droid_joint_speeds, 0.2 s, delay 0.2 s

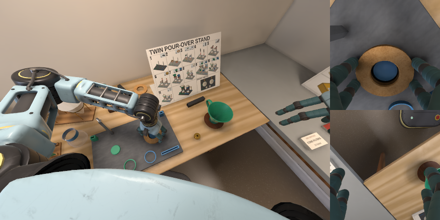R joints 84 88 -63 119 100 -108 -57, 365 -378 1021, 0 0 -100, 0 100 0, 112, tips 19 -66 131, 19 66 131, -19 66 131, -19 -66 131. L joints 79 45 -101 133 -109 83 -10, 303 110 818, -1 1 -100, -19 -98 -1, 75, tips 19 45 131, 19 -46 131, -19 -46 131, -19 46 131. Torso joints 648. Base. Head 12 57. Camera 121 13 1335, 53 11 -84, 20 -98 0

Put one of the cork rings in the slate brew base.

[0.00, 0.00, 0.00, 0.00, 0.00, 0.00, 0.00, 0.00, 0.000, 0.000, 0.000, 0.000, 0.000, 0.000, 0.000, 0.000, 0.000, 0.000, 0.000, 0.000, 0.00, 0.00, 0.00, 0.00, 0.00, 0.00, 0.00, 0.35, 0.002, 0.060, 0.000, 0.000, -0.088, 0.001, 0.000, -0.090, 0.000, 0.000, 0.085, 0.000, 0.000, 0.000, 0.000, 0.00, 0.00, 0.00]
